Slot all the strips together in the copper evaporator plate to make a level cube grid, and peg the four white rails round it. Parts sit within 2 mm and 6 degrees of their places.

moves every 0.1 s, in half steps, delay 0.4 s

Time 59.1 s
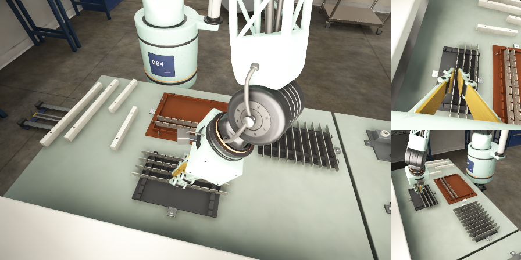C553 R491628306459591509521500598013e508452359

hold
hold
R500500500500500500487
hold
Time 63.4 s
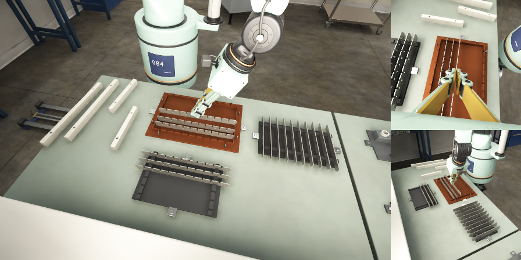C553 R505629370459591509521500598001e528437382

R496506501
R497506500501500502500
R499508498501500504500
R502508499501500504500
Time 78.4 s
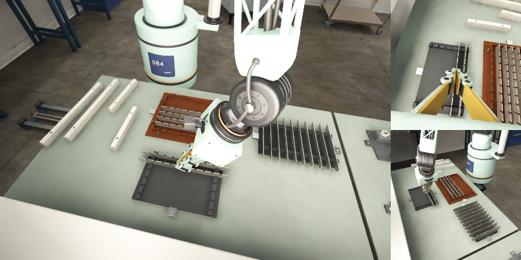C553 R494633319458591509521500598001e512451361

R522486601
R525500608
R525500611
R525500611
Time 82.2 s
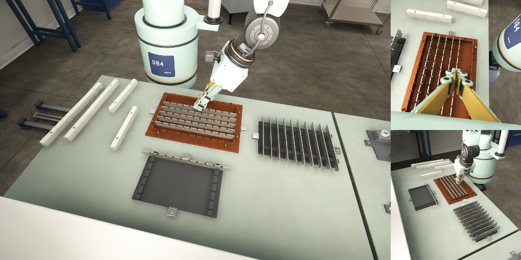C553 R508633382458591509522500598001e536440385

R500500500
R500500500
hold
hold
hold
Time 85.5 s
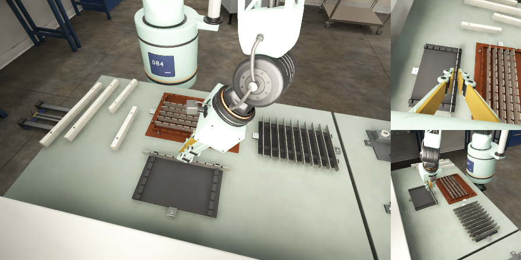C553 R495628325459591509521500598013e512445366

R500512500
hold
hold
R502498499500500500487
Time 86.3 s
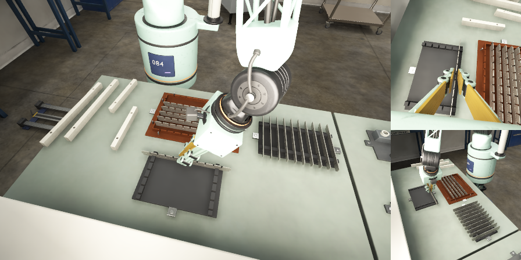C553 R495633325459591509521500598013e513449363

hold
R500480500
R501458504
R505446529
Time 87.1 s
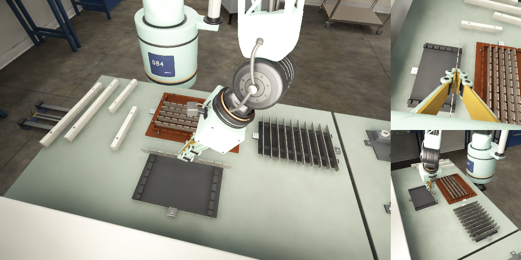C553 R496628326459591509521500598001e513446366

R525500611
R523500609
R525500611504504499500
R525502611
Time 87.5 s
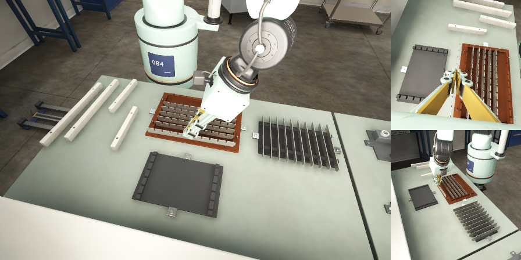C553 R500622344458591507520502598001e516436377

R525504608
R520510599
R516516584
R511522555
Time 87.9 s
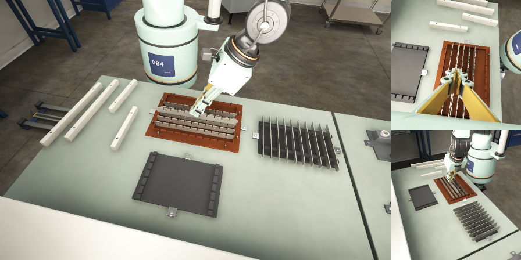C553 R504622364458591507521502598001e524432387

R505524529
R502518509
R501512502
R500506500
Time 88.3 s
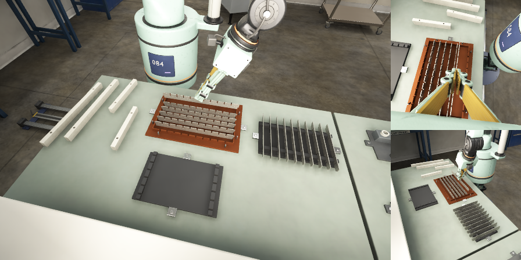C553 R509624386458590507521502598001e533431394

hold
R500502500
R500504500
hold
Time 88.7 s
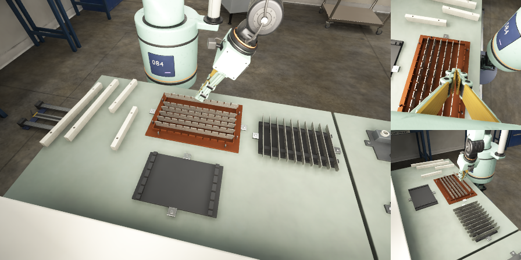C553 R509627389458590509522500598001e536434392

hold
hold
hold
R503502500
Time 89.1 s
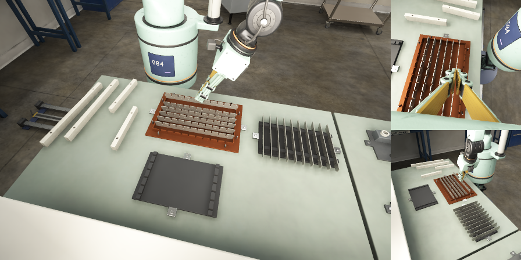C553 R509628388459591509522500598001e536434392

R504504499500500497500
R503508500
R500508500499500496500
R500510500
R498508501
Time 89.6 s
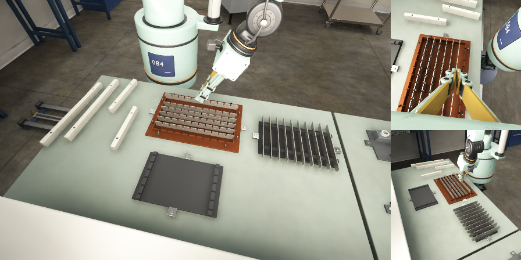C553 R510629388459591509522500598001e537435391

R496508501
R494506502
R496506501
R500508500501500502500
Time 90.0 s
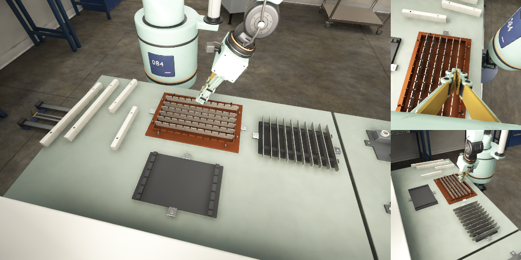C553 R510631388461592509522500598001e536436390

R502508499501500504500
R503510500501500504500
hold
hold
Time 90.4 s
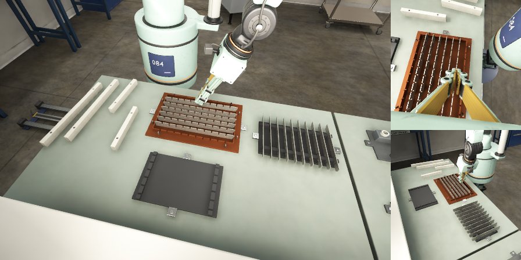C553 R509632389461592509522500598001e537437389

hold
R502500499500500500510
R502500499499500498507
hold
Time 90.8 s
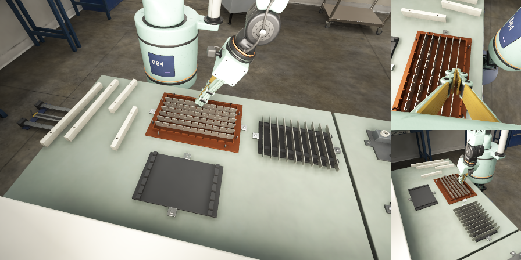C553 R510634389458590509522500598001e540439388

R499498498
hold
R500500500
hold
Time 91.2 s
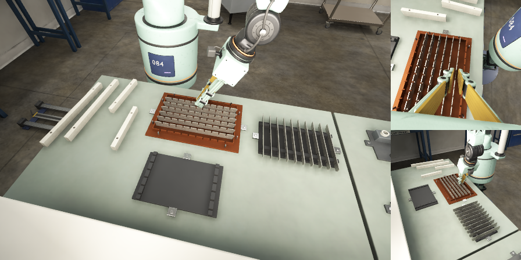C553 R510634389459591509522500598014e540439388

hold
hold
R500480500
R504460499500502500500
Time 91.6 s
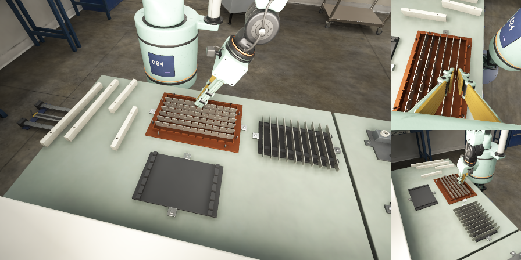C553 R510633388459591509522500598013e539439388

R524448488500510500500
R551452474501520502500
R575468466501530502500
R588486463503536500500
R591498460503538500500
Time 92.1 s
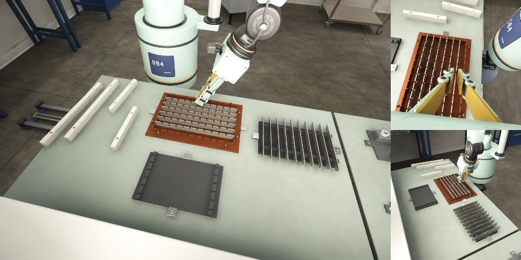C553 R510629388459591509522500597013e537435391

R593502459502538499500
R591502460500538497500
R592504458500538497500
R594502458500538497500
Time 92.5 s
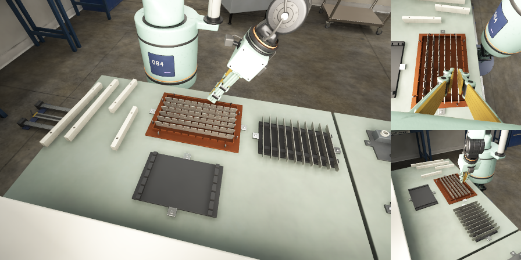C553 R524622382461591516540501591013e536432395

R594504461500538497500
R593502459499538498500
R592504458500538497500
R593502459499538496500
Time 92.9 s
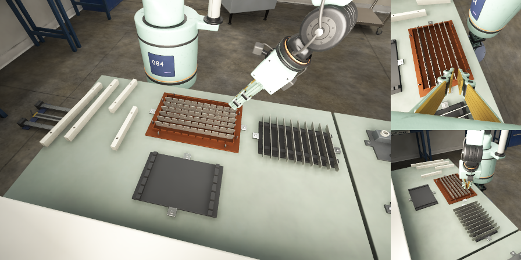C553 R543622374466590527563501577013e541438390

R590504459499538496500
R593502459499538496500
R592504458499540496500
R593502459499540496500
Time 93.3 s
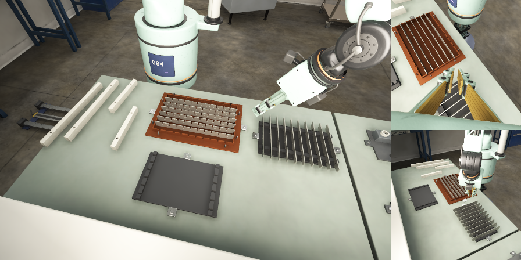C553 R562622365474590535582501558013e546446385

R593502459499540496500
R594504458499538496500
R592504458500538497500
R592504458499540496500
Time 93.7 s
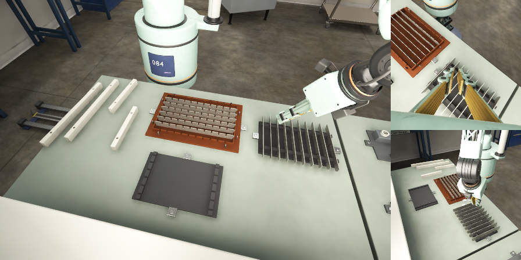C553 R579622358483590539593501537013e549453380

R590504459499538496500
R581508463499534496500
R572514468499530496500
R548520480498522497500
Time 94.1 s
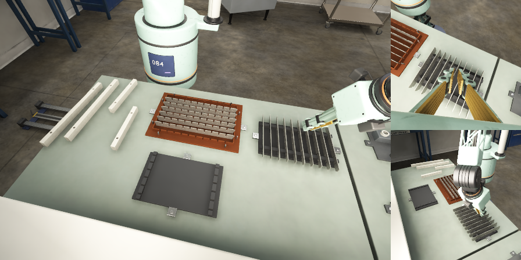C553 R601622348495590543600502508013e554461376

R525522490498514497500
R510520497
R503514498
hold
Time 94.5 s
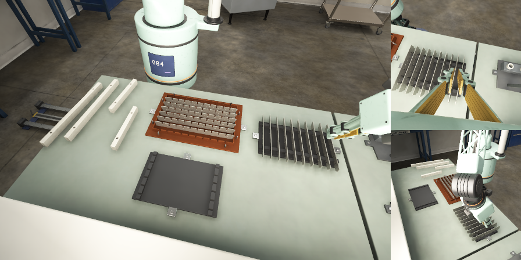C553 R616623341504590543599502486013e558468373

hold
hold
R502512499
R503522498
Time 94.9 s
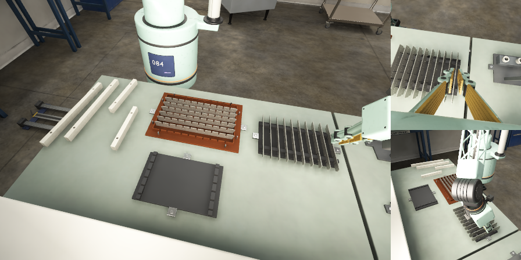C553 R621627339508591541598501478013e559471372

R503528498
R502522499
hold
R498504501
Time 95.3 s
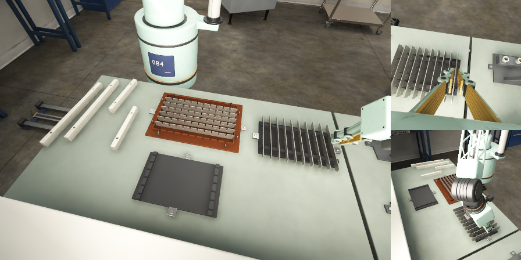C553 R621627339509591541598500478013e559471372

hold
R500500500500500500487
hold
hold
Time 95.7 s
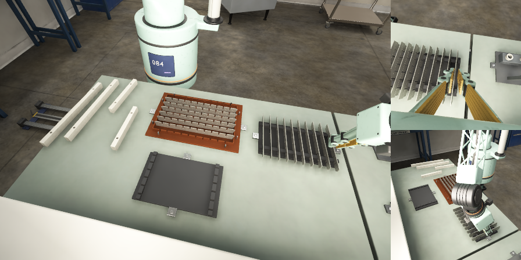C553 R621632338509591541598500478013e560474370

hold
hold
hold
hold
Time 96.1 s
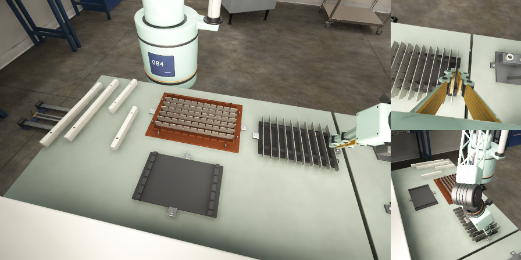C553 R621632339509591541598500478002e560474370

hold
R500478500
R496456501
R473440508
R447442517
R416460526
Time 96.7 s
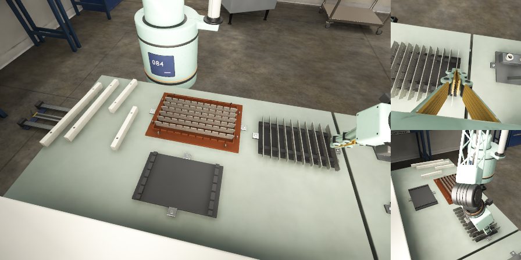C553 R621632339509591541598500478001e560474370

R397482531
R388498533
R388498533
R389498535
